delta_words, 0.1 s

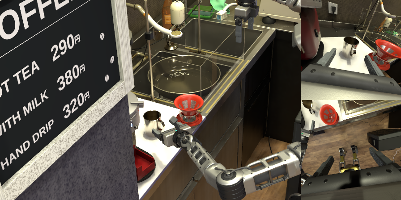R 304 903 1736, 0 100 0, 51 0 86, 110. L -22 1225 1581, -45 26 86, 89 0 46, 88. Camera 1325, -4 57 82, 100 7 0

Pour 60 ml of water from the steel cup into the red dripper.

done
